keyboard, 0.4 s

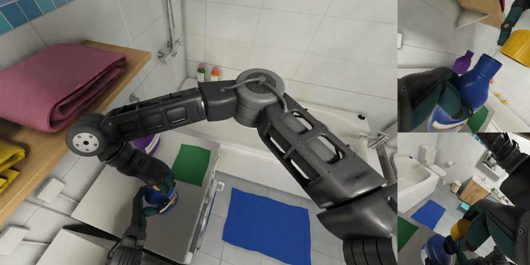R -115 486 191, 1 100 0, 94 -1 -34, 44, tips 15 18 124, 21 77 125, 4 76 125, -12 71 122. L -137 639 196, 62 47 63, 71 0 -70, 58, tips 16 -15 124, 20 -88 126, 3 -88 126, -13 -87 122. Base. Camera 870, 0 81 59, 100 0 0

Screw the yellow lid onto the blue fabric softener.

R> d1 f1 w6 q7 x15 thumb 0 -3 1 index 1 1 0 L> d16 r1 s3 e1 x15
